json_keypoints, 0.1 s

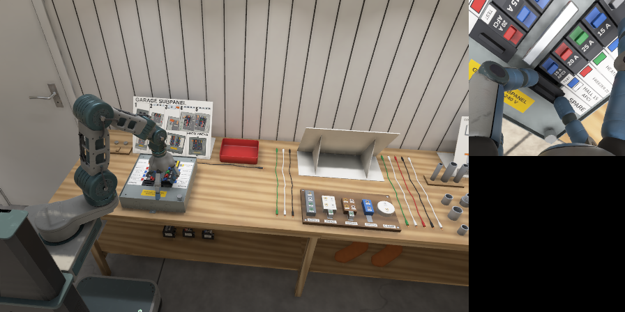R 387 -305 901, 3 -3 -100, -7 -100 3, 36, tips 0 -28 157, 109 0 149, 0 27 157, -109 0 149. Base. Camera -635 -696 1939, 76 6 -65, 9 -100 1
{"arm": {"points": [382.6, -302.1, 1020.8, 388.6, -277.7, 900.2, 384.8, -333.2, 901.7], "thumb": [0.0, -27.8, 157.1], "index": [109.3, 0.0, 149.2], "middle": [0.0, 26.9, 156.8], "ring": [-109.4, 0.0, 149.0]}, "base": [0.0, 0.0, 0.000]}

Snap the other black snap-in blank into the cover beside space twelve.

{"arm": {"points": [384.8, -300.2, 1017.7, 390.4, -284.6, 897.1, 387.3, -325.4, 898.6], "thumb": [0.0, -25.2, 156.3], "index": [110.2, 0.0, 149.2], "middle": [0.0, 22.7, 155.4]}}
